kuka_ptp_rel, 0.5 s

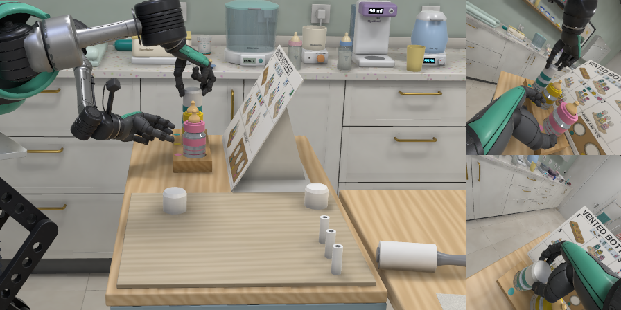R joints 107 27 -105 95 64 -72 85, 563 -45 152, 0 3 -100, 99 -17 0, 42, tips 15 18 124, 25 75 125, 5 75 124, -10 43 56, -21 42 51. L joints 84 -12 -117 97 -164 111 20, 419 -158 88, 80 -48 -36, -52 -85 0, 66, tips 15 -6 124, 24 -87 126, 7 -88 125, -10 -40 66, -22 -39 59. Torso joints 314. Base. Camera -543 -1703 642, 57 76 -32, 80 -59 2

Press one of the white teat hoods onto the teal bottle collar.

R: PTP_REL {A1 0.14, A2 -0.02, A3 0.24, A4 -0.19, A5 0.27, A6 -0.18, A7 -0.34}
R: GRIP(27.2)
R: SET_thumb({thumb_x -3.0, thumb_y -11.8, thumb_z 8.0})
R: SET_index({index_x 1.0, index_y 7.6, index_z 3.9})
R: SET_middle({middle_x 0.8, middle_y 5.4, middle_z 3.6})
L: PTP_REL {A1 -0.03, A2 0.01, A3 -0.02, A4 -0.05, A5 -0.01, A6 -0.06, A7 0.01}
